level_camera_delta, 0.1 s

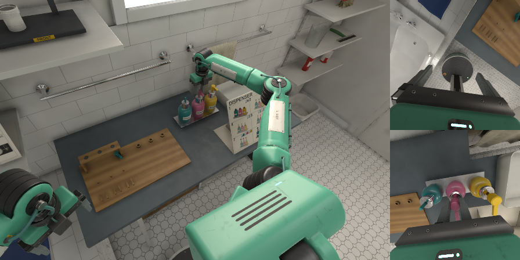R 86 764 888, 0 100 1, 83 0 56, 22. L -270 586 144, 0 100 0, 54 0 84, 110. Base. Camera 957, 6 78 63, 100 -8 0

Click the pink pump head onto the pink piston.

R501496501500500500478 L500499502500500500500 B500500500
